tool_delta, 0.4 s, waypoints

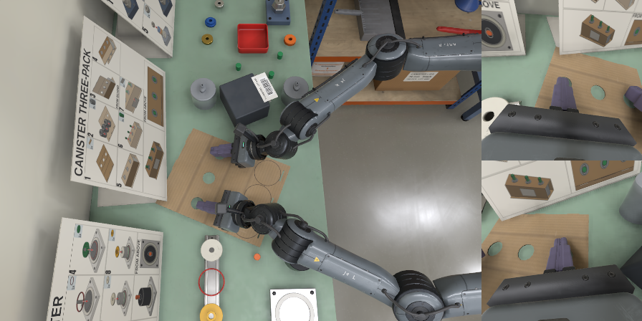R -48 935 345, -83 54 11, 13 0 99, 0. L -80 921 182, -79 56 24, 29 0 96, 0. Base. Camera 954, 2 95 32, 100 -3 0

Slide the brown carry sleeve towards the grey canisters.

R500502509500501500505 L501499501500500500500
